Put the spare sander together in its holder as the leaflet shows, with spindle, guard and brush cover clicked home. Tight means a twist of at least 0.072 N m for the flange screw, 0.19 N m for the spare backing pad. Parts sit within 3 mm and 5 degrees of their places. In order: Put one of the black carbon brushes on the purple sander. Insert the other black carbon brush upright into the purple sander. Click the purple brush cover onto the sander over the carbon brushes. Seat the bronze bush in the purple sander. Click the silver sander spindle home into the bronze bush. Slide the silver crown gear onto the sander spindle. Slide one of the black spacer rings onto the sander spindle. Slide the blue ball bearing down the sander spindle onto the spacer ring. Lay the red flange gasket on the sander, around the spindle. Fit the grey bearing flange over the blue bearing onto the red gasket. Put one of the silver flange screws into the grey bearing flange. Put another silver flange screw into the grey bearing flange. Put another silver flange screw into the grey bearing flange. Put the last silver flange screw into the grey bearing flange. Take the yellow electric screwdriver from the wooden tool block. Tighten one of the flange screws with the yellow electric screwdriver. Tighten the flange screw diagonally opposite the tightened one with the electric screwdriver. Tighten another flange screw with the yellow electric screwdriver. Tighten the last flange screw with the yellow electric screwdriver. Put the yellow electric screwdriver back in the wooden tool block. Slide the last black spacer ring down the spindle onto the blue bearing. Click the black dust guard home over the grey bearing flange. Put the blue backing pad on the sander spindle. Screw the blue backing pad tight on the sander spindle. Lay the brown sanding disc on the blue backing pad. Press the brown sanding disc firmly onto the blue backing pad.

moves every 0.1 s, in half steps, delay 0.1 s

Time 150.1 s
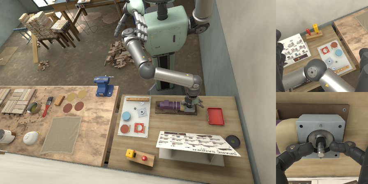C558 R546754357503600500600497497026t500477630i523589640m500520631r477591638e477655373 L467594378465561429416515553126t500576645i523426647m500426647r477426647e559575439

Ri500509493r500509493
Ri500505496
Ri500504497
R499496501i500504496r500502498
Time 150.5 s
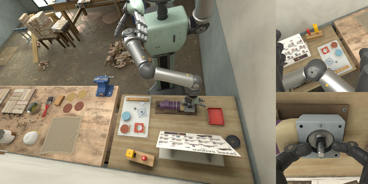C558 R546754357503600500600497497030t500475628i523598633m500523631r477601630e477655373 L467594378465561429416515553126t500576645i523426647m500426647r477426647e559575439

R501478501i500504496r500501499
R500460503i500504496
R490456504i500504496
R479460506
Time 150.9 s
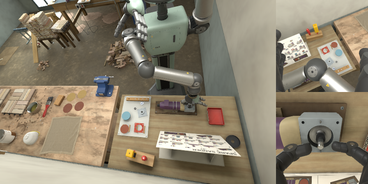C558 R546749358503600500600497497030t500475628i523599633m500523631r477602629e476652373 L467594378465561429416514553126t500576645i523426647m500426647r477426647e559575439

R447468511e451460491
R417474517500502500500e421450489
R394478522e399464488
R383482524501502499500i500504496e386478491
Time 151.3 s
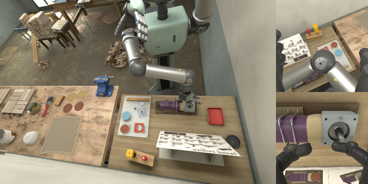C558 R532742360503600500600497497030t500475628i523598633m500523631r477603629e465644371 L467594378465561429417514553126t500576645i523426647m500426647r477426647e559575438

R383486524503504500500
R383488524501504501500
R383490524
R383492524500504500500i500504496e386492524
